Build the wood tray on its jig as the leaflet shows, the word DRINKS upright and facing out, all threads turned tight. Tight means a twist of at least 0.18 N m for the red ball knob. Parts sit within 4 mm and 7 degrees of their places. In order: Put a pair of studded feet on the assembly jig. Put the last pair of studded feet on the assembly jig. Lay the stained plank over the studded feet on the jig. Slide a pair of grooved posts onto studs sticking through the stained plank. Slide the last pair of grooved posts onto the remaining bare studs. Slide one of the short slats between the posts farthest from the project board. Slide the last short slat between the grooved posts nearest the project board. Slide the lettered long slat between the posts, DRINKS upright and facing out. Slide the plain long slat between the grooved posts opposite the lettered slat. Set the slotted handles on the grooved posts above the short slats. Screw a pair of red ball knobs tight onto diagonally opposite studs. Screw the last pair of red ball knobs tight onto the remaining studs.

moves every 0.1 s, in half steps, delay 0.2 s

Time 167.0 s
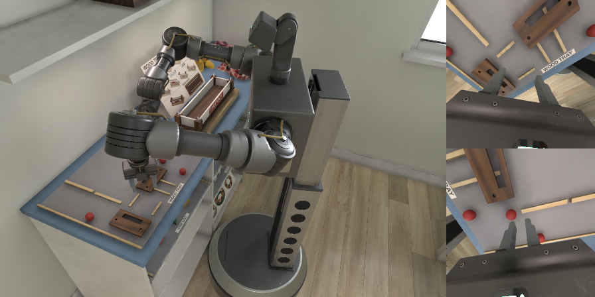C542 R433717486500600500407499537020e454622537 L434712425500600500596500529062e451608377

L500480498500494500500
L498464496500486500500
L499468494500474500500
L499484494500466500500
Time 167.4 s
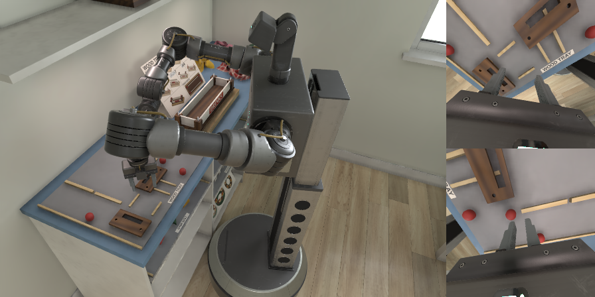C542 R433717486500600500407500537020e454622537 L434709425500600500595500532062e451607377

L497492492500462500500
L495494492500460500500
L497494492500460500500
L497496492500460500500
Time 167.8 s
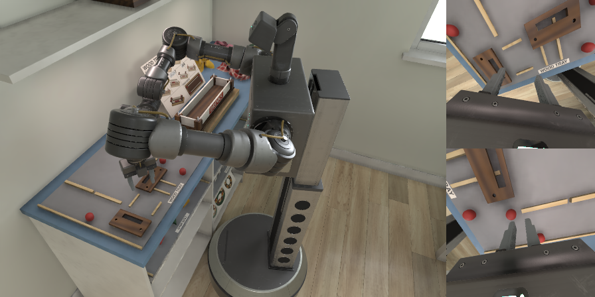C542 R433717486500600500407500537020e454622537 L433706424500600500584500554062e452605374

L497496492500460500500
L497494494500460500500e503498494
L497494494500462500500
L497494492500462500500
